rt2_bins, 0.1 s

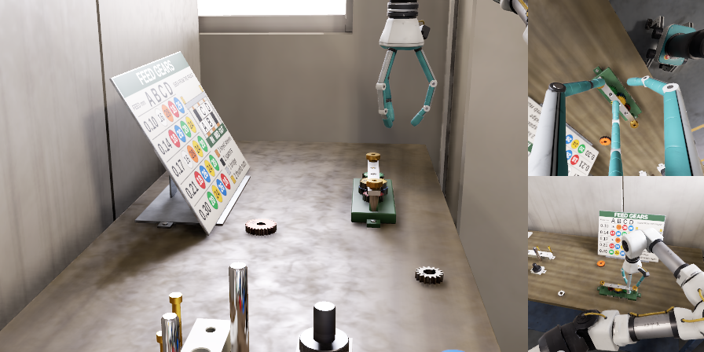R 181 -486 1049, 0 0 -100, 35 93 0, 50, tips 0 -31 199, 27 16 199, -27 15 199. Base. Camera 1200 429 1324, -57 -77 -28, -80 60 -1

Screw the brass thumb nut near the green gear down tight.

1 128 128 128 128 128 128 182 128 128 128 128 128 128 128 128 128 128 128 128
